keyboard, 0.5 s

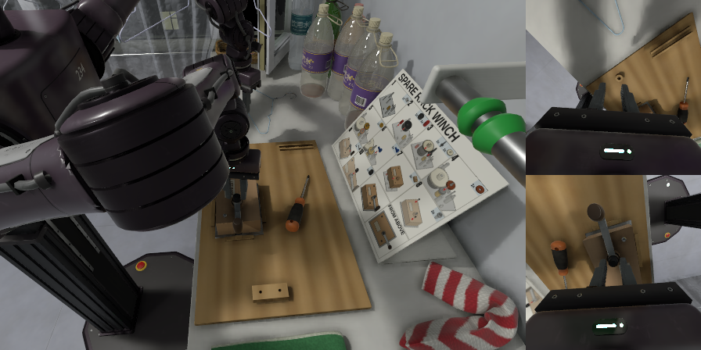R -61 512 435, 0 100 0, -100 0 9, 24. L -62 471 728, 0 100 0, 81 0 -58, 28. Base. Camera 626, 0 72 69, 100 0 0

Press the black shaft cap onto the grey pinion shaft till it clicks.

R> r7 x24
